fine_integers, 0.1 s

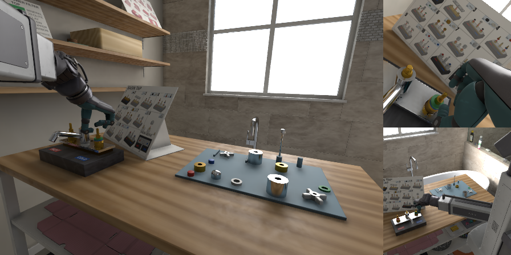R 541 438 115, 6 14 -99, 99 8 7, 17, tips 17 23 104, 17 73 105, 7 36 86, -9 31 78, -18 32 70. Base. Camera 201 -141 273, 83 52 -22, 54 -84 3
54139,43817,11473,-20904,-22654,-2197,1690,1655,2274,10438,1710,7308,10524,668,3621,8618,-882,3136,7811,-1830,3231,6989,0,0,0

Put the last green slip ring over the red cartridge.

55391,40460,12698,-20784,-22813,-2037,1646,1716,2289,10512,1703,7317,10514,666,3584,8578,-882,3147,7749,-1801,3250,7037,18,13,-1
